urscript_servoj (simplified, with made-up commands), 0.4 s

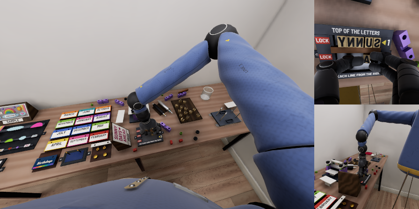R joints 99 -6 -120 117 -69 -5 -83, 485 115 35, 7 -16 -98, 38 -91 18, 11, tips 0 -18 159, 15 16 160, -15 16 160. Torso joints 808. Base. Camera 135 13 755, 66 12 -74, 18 -98 0
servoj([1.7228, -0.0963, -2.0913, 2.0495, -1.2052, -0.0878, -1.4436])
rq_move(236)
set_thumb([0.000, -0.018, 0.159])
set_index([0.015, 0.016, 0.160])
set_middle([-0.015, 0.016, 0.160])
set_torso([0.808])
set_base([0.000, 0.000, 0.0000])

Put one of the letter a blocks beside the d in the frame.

servoj([1.7230, -0.0965, -2.0912, 2.0501, -1.2052, -0.0887, -1.4432])
rq_move(235)
set_thumb([0.000, -0.019, 0.159])
set_index([0.015, 0.018, 0.160])
set_middle([-0.015, 0.017, 0.160])
set_base([0.000, 0.000, 0.0002])
